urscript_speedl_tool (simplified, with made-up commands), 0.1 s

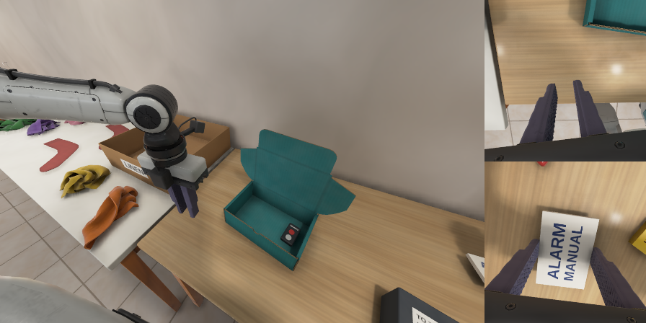R 666 471 143, 0 100 0, -37 0 -93, 75. L -138 349 252, 0 100 0, 93 0 -35, 25. Base. Camera 511, 0 61 79, 100 0 0

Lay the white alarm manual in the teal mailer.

right: speedl(in_tool([0.001, -0.008, -0.033, 0.00, 0.00, 0.00]), a=5)
right: rq_move(115)
left: speedl(in_tool([0.000, 0.000, 0.000, 0.00, 0.00, 0.00]), a=5)
left: rq_move(206)
set_base([0.000, 0.000, 0.00])
